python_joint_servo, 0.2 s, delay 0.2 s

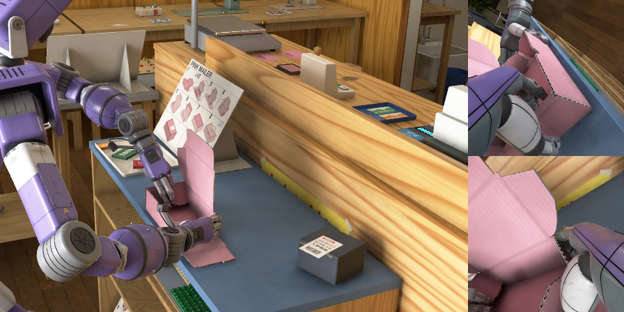R joints 32 51 -36 98 136 -14 -16, 481 -134 839, 12 93 -34, 99 -12 0, 96, tips -16 -16 112, 22 120 115, 5 115 124, -12 117 119. L joints 91 46 -91 107 70 -36 -34, 478 52 835, 34 0 -94, 1 100 0, 51, tips 15 -26 125, 24 -100 126, 6 -85 125, -10 -40 66. Torso joints 432. Base. Camera -124 -1613 1670, 41 83 -37, 90 -43 3
right.servo_j([0.551, 0.894, -0.628, 1.718, 2.372, -0.241, -0.287])
right.gripper.move(0.096)
right.move_thumb(-0.016, -0.016, 0.112)
right.move_index(0.022, 0.120, 0.115)
right.move_middle(0.005, 0.115, 0.124)
right.move_ring(-0.012, 0.117, 0.119)
left.servo_j([1.590, 0.799, -1.588, 1.875, 1.217, -0.636, -0.599])
left.gripper.move(0.051)
left.move_thumb(0.015, -0.026, 0.125)
left.move_index(0.024, -0.100, 0.126)
left.move_middle(0.006, -0.085, 0.125)
left.move_ring(-0.010, -0.040, 0.066)
torso.move(0.432)
base.move(0.000, 0.000, 0.000)

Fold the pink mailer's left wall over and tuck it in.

right.move_thumb(-0.017, -0.005, 0.115)
right.move_index(0.022, 0.119, 0.116)
right.move_middle(0.005, 0.110, 0.126)
right.move_ring(-0.011, 0.109, 0.122)
left.gripper.move(0.046)
left.move_thumb(0.015, -0.032, 0.125)
left.move_ring(-0.010, -0.040, 0.067)
